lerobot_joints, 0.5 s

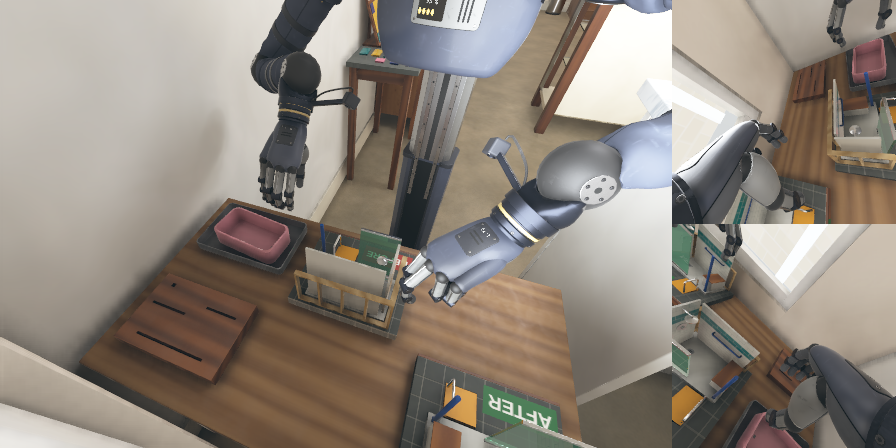R joints 7 40 -34 135 13 -80 36, 413 -166 1075, 7 -3 -100, 97 24 6, 59, tips 15 10 125, 21 84 125, 4 84 125, -13 85 121, -28 87 109. L joints 89 52 -115 111 64 -31 25, 498 150 1089, -1 0 -100, -68 73 0, 75, tips 15 -2 124, 24 -92 125, 7 -91 126, -10 -41 66, -21 -39 59. Torso joints 924. Base. Camera 784 135 1487, -60 -33 -73, -47 88 -1
{"right_j1.pos": 6.5, "right_j2.pos": 40.3, "right_j3.pos": -33.5, "right_j4.pos": 134.9, "right_j5.pos": 13.0, "right_j6.pos": -79.7, "right_j7.pos": 36.1, "right_grip.pos": 62, "right_thumb_x.pos": 14.7, "right_thumb_y.pos": 9.5, "right_thumb_z.pos": 124.6, "right_index_x.pos": 20.9, "right_index_y.pos": 83.7, "right_index_z.pos": 125.0, "right_middle_x.pos": 4.2, "right_middle_y.pos": 84.3, "right_middle_z.pos": 125.2, "right_ring_x.pos": -12.6, "right_ring_y.pos": 84.7, "right_ring_z.pos": 121.5, "right_little_x.pos": -27.7, "right_little_y.pos": 86.7, "right_little_z.pos": 109.4, "left_j1.pos": 89.1, "left_j2.pos": 52.3, "left_j3.pos": -115.0, "left_j4.pos": 111.2, "left_j5.pos": 63.5, "left_j6.pos": -31.3, "left_j7.pos": 25.3, "left_grip.pos": 78, "left_thumb_x.pos": 14.6, "left_thumb_y.pos": -1.8, "left_thumb_z.pos": 124.2, "left_index_x.pos": 24.0, "left_index_y.pos": -91.7, "left_index_z.pos": 125.4, "left_middle_x.pos": 6.6, "left_middle_y.pos": -91.4, "left_middle_z.pos": 125.6, "left_ring_x.pos": -10.3, "left_ring_y.pos": -40.5, "left_ring_z.pos": 65.8, "left_little_x.pos": -21.3, "left_little_y.pos": -39.1, "left_little_z.pos": 59.5, "t1.pos": 924.3, "forward.pos": 0.0, "left.pos": 0.0, "turn_left.pos": 0.0}

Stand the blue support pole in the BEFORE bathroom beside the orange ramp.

{"right_j1.pos": 6.3, "right_j2.pos": 42.7, "right_j3.pos": -31.1, "right_j4.pos": 135.3, "right_j5.pos": 16.1, "right_j6.pos": -78.8, "right_j7.pos": 35.6, "right_grip.pos": 62, "right_thumb_x.pos": 14.8, "right_thumb_y.pos": 9.4, "right_thumb_z.pos": 124.6, "right_index_x.pos": 20.9, "right_index_y.pos": 83.9, "right_index_z.pos": 125.0, "right_middle_x.pos": 4.2, "right_middle_y.pos": 84.5, "right_middle_z.pos": 125.2, "right_ring_x.pos": -12.6, "right_ring_y.pos": 84.9, "right_ring_z.pos": 121.5, "right_little_x.pos": -27.6, "right_little_y.pos": 85.8, "right_little_z.pos": 109.4, "left_j1.pos": 89.0, "left_j2.pos": 52.2, "left_j3.pos": -115.0, "left_j4.pos": 111.2, "left_j5.pos": 63.4, "left_j6.pos": -31.4, "left_j7.pos": 25.4, "left_grip.pos": 78, "left_thumb_x.pos": 14.6, "left_thumb_y.pos": -1.7, "left_thumb_z.pos": 124.2, "left_index_x.pos": 24.1, "left_index_y.pos": -91.6, "left_index_z.pos": 125.5, "left_middle_x.pos": 6.7, "left_middle_y.pos": -91.6, "left_middle_z.pos": 125.6, "left_ring_x.pos": -10.3, "left_ring_y.pos": -40.6, "left_ring_z.pos": 66.0, "left_little_x.pos": -21.3, "left_little_y.pos": -39.6, "left_little_z.pos": 59.0, "t1.pos": 924.3, "forward.pos": -0.1, "left.pos": 0.0, "turn_left.pos": 0.0}
